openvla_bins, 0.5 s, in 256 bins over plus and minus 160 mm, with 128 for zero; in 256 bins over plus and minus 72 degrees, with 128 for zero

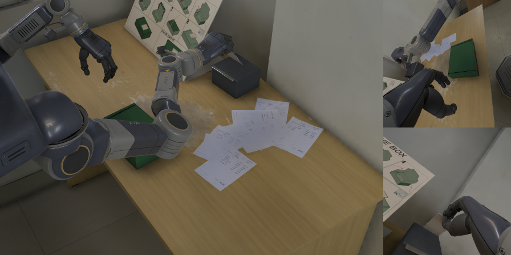R 108 -242 1608, 60 11 79, 47 -85 -23, 0, tips 15 42 123, 24 53 125, 7 53 125, -10 42 56, -22 42 51. L -285 -160 1554, -7 72 69, -94 -28 21, 50, tips 15 -14 124, 24 -79 125, 6 -79 125, -10 -40 66, -21 -39 60. Base. Camera 1060, 0 -74 -67

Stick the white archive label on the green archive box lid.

86 154 94 128 128 128 0 128 128 128 128 128 128 128 128 128 128 128 128 128 128 128 128 128 128 128 128 128 133 128 128 128 128 128 128 128 128 128 128 128 128 128 128 128 128 128 128
